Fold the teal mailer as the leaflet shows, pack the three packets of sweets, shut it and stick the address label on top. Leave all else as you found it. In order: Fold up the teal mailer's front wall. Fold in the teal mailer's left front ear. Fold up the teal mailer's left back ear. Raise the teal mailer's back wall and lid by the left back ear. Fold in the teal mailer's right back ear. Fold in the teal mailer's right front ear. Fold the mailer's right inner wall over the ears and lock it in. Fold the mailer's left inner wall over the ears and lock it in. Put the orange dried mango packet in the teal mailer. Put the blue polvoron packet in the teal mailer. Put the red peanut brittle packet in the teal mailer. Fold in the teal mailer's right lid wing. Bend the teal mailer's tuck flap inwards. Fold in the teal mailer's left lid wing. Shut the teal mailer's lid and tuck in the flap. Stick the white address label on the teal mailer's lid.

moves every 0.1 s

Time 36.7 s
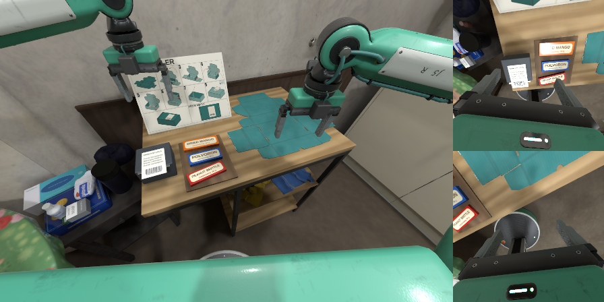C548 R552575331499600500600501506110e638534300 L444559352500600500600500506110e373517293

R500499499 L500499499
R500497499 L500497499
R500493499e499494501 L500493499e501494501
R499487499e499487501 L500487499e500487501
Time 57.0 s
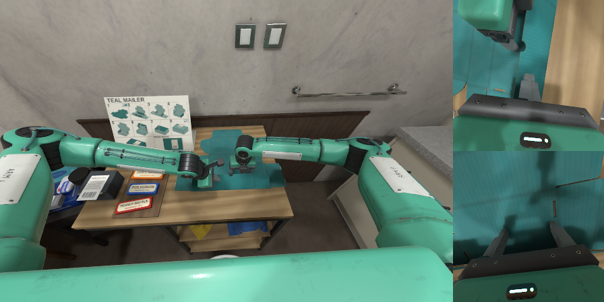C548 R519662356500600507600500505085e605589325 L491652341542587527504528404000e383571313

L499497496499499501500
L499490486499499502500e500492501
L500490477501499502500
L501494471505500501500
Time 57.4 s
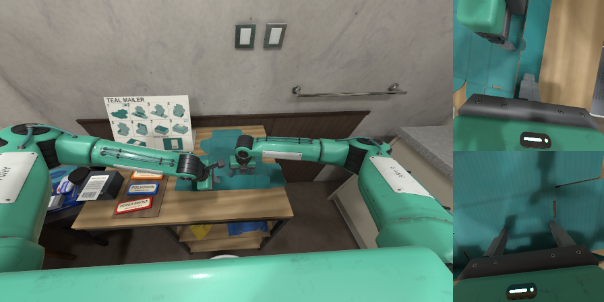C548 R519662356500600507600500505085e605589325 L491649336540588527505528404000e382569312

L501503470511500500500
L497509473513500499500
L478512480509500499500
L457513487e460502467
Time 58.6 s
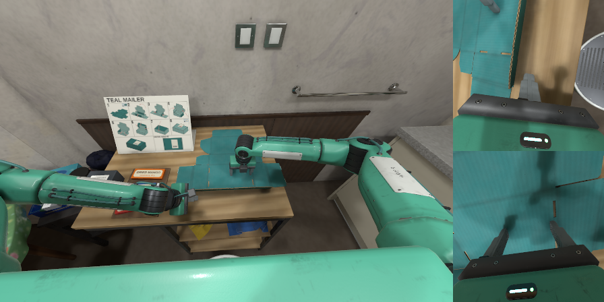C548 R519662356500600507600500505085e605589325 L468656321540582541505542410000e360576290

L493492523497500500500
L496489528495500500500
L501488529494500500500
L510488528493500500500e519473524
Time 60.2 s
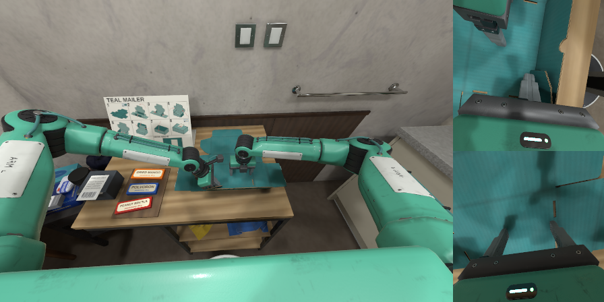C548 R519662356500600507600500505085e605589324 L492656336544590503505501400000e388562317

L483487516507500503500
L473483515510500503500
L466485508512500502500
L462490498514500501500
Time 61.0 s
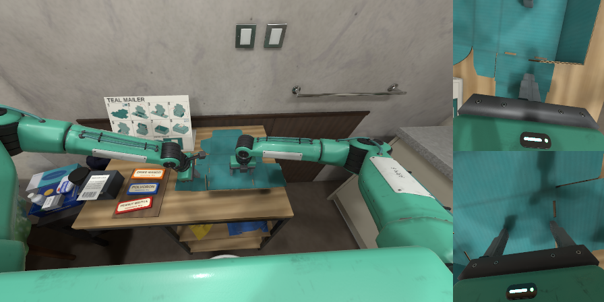C548 R520662356500600507600500505085e605589325 L467651347525595518504517402000e379551310

L479508549484497522500
L481510548489498516500
L484512548493498509500
L488516541497499504500e522519512
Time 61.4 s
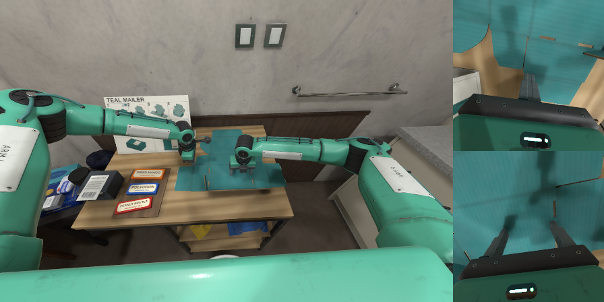C548 R519662355500600507600500505085e605589324 L458656368501600500505500400000e394553319

L492518530e516517508
L496516517e510515505
L500512505e506510503
L501506501
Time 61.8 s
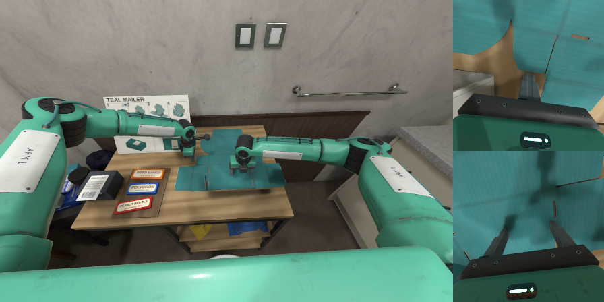C548 R519662355500600507600500505085e605589324 L456662376500600500505500400000e398558322

hold
hold
L506502500
R500515498 L511501500
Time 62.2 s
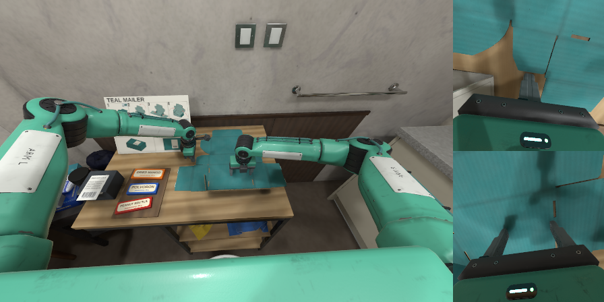C548 R519662356500600507600500505085e605589325 L456662376500600500505500400000e399558322

L511501500
L508500500
L508497500
L508493500
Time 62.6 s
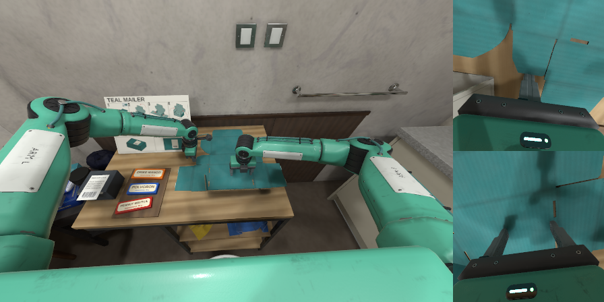C548 R520662356500600507600500505085e605589324 L457662376499600500505500400000e400558323

L509489500
L510486499
L512485499
L507485501
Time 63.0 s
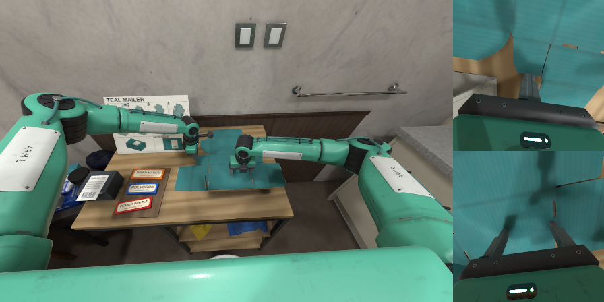C548 R519662356500600507600500505085e605589324 L460657376500600500505500400000e400555322

L505487501e503492501
L504491500
L503496500
L500501500
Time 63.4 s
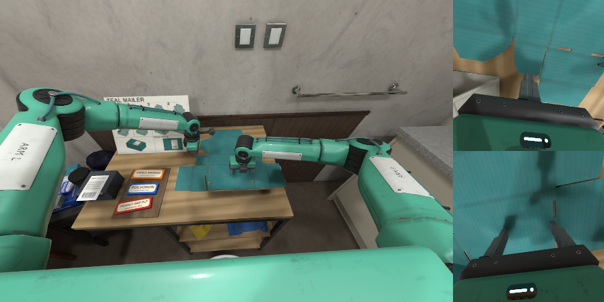C548 R519662356500600507600500505085e605589324 L462653376500600500505500400000e400553323

L494508500
L490515500
L488518500
L489517500
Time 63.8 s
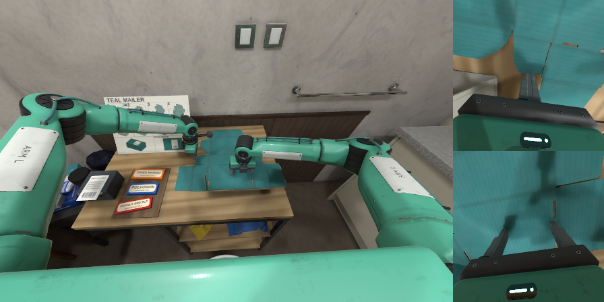C548 R519662356500600507600500505085e605589324 L458658376500600500505500400000e399556322

L493513500
L497509499
hold
L500501500
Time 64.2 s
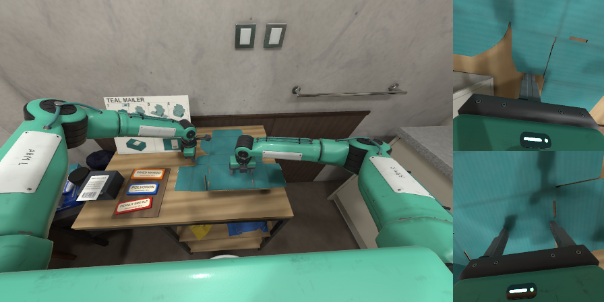C548 R519662356500600507600500505085e605589324 L456662376500600500505500400000e398559322

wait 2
L500499501
L499499501
L499502501
L499505500
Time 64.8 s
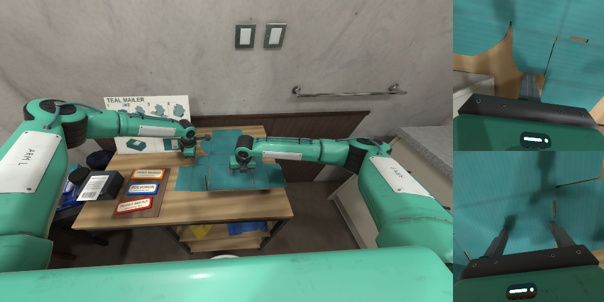C548 R519662356500600507600500505085e605589324 L456662376500600500505500400000e398559322

L500504500e504501502
L500504500
hold
hold
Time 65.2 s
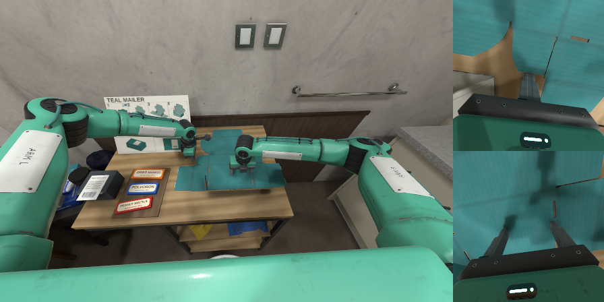C548 R519662356500600507600500505085e605589325 L456662377500600500505500400000e399558322

L506503500
L511501501
L511501501
hold
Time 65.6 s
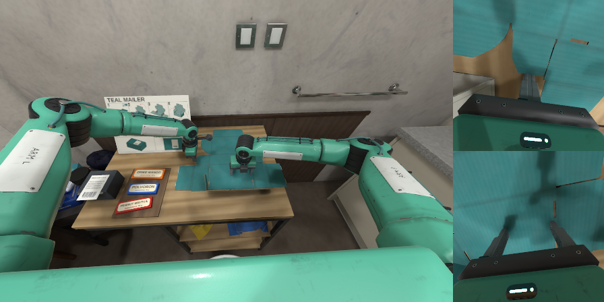C548 R520662356500600507600500505085e605589324 L458662377499600500505500400000e401558323

L509498500
L509494500
L510489500
L511486499
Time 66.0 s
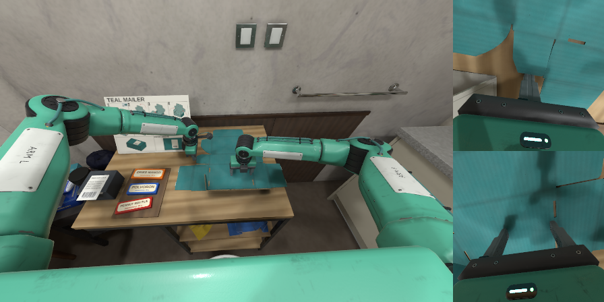C548 R520662356500600507600500504085e606589324 L458659377498600500505500400000e401557323

L512485499
L513486499
L514488499e504493501
L513492499
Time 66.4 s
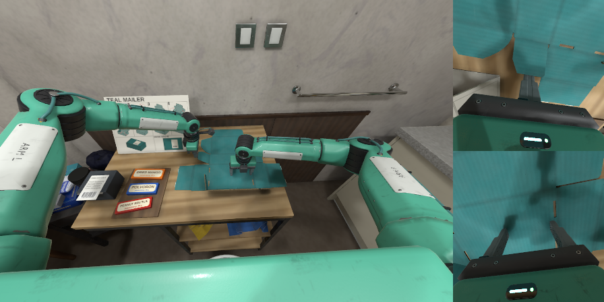C548 R520662356500600507600500504085e605589324 L461653377499600500505500400000e401553323

hold
L502502500
L496509499
L492516499
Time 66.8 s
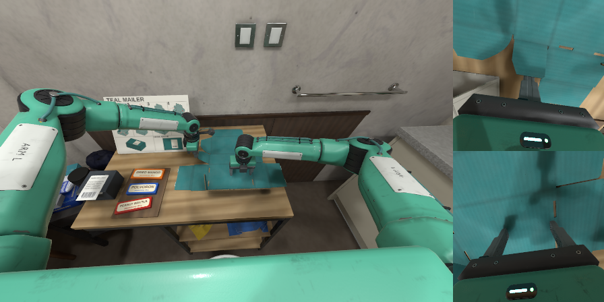C548 R519662356500600507600500504085e605589324 L460655377500600500505500400000e400553323

L489519499
L489518500
L493513500
L497509500
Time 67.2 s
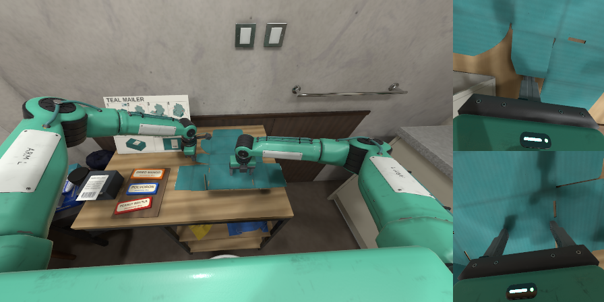C548 R519662356500600507600500504085e605589324 L457661376500600500505500400000e399558322

hold
hold
hold
L502500500
L505498500
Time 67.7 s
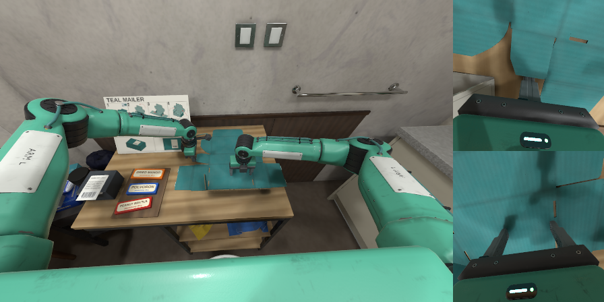C548 R519662356500600507600500504085e605589324 L457662376500600500505500400000e399558322

L506489500e505492502
L507479500
L513474500500500496500
L519475501500500492500
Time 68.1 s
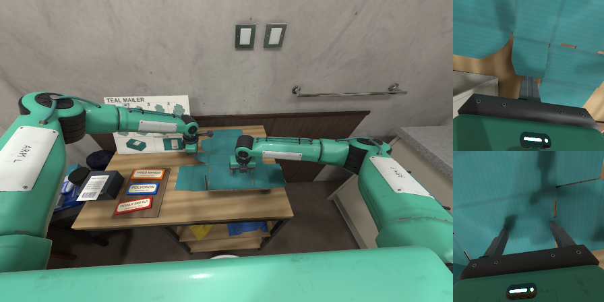C548 R519662356500600507600500504085e605589324 L461655376502600500505500400000e399554322

L524481501500500491500
L528488501500500491500e505500502
L530495501500500491500
L530500502501500491500
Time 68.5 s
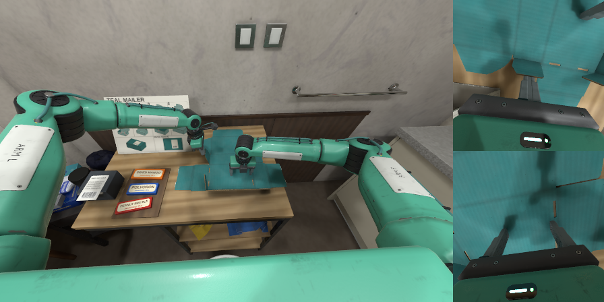C548 R519662356500600507600500504085e605589324 L472648377516599501505500400000e400554322

L528506501501500490500
L526509501500500490500
L522514501500500490500
L520518501501500491500
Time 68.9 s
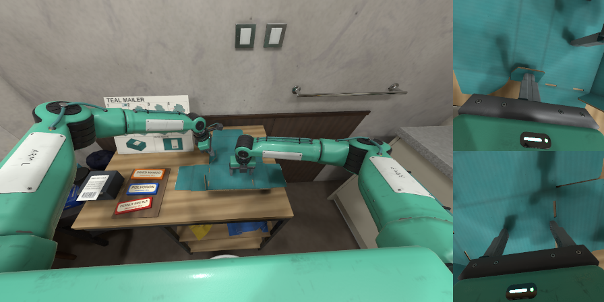C548 R519662356500600507600500504085e605589324 L484652378530596501505500400000e401562323

L514518500501500493500e505519501
L509516500500500494500e503516500
L505511500
L501506500500500500500
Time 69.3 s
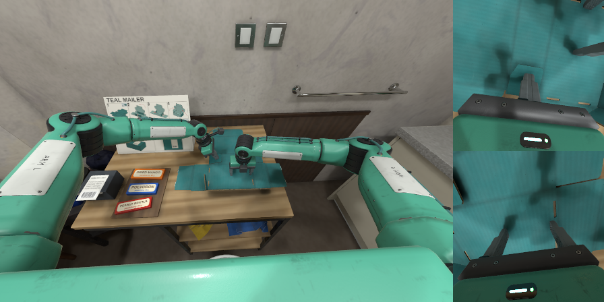C548 R519662356500600507600500504085e605589324 L488658378537593502505500400000e402568323

L495492500500500506500
L488481500500500511500
L478477500500500515500
L470483499499500518540e506470502
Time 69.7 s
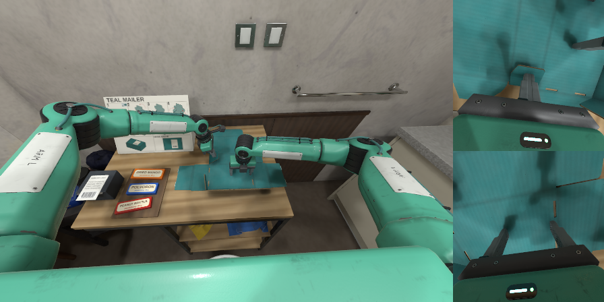C548 R519662356500600507600500504085e605589324 L483652378524597502505501400000e404560324

L466493499499500517540e507476502
L468502498499500515540
L481507493499500510540
L494505490499500506540
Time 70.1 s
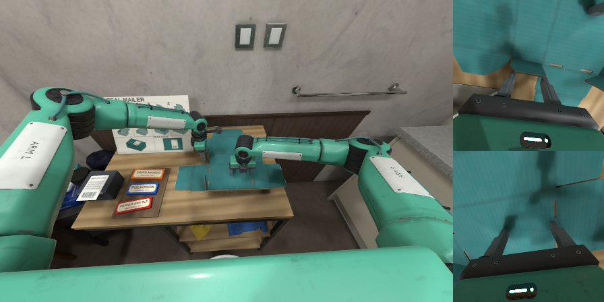C548 R519662356500600507600500504085e605589324 L471652376503600500505500400061e405553324

L500503492500500504540
L501501497500500502530
L500500500500500500500
hold
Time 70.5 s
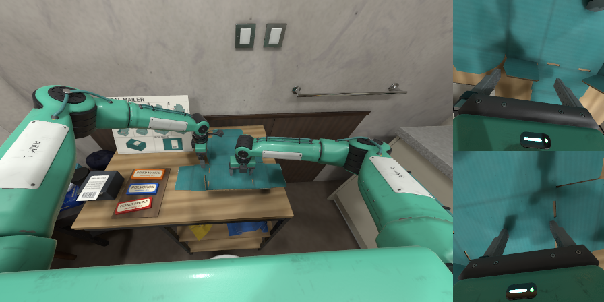C548 R519662356500600507600500504085e604589324 L471653374500600500505500400110e406552325

L501500500
L510500500
L517500500
L513498497
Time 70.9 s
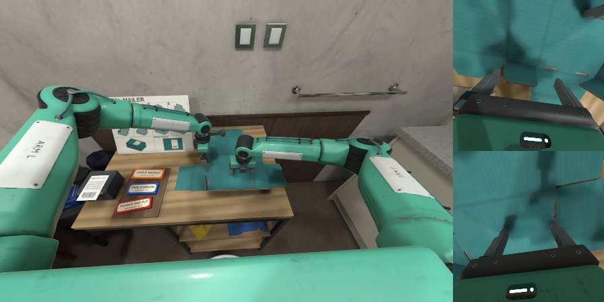C548 R519662356500600507600500504085e605589324 L475653374500600500505500400110e409553326

L504495493
L499491490
L499488488499501500500e495487497
L501486484
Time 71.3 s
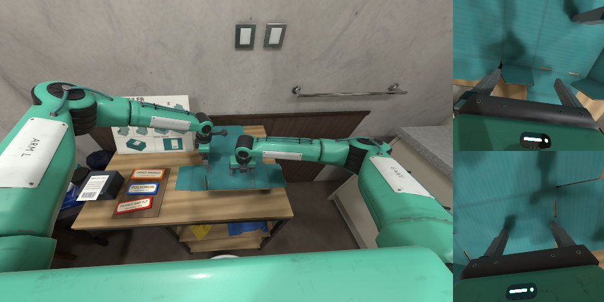C548 R519662355500600507600500504085e605589324 L476649371500600501504501400110e408549325

L501486481497501500500
L500488478495501499500
L500493475493501500500
L500496474492501500500
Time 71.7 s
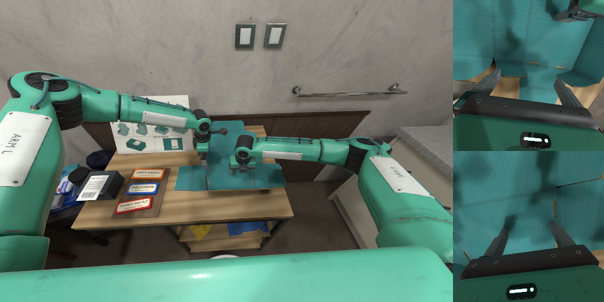C548 R519662356500600507600500505085e605589324 L476642364500600498503498400110e405544323

L501499474491502500500
L500503475492501500500e497501499
L500506476494501500500
L500509479496501500500
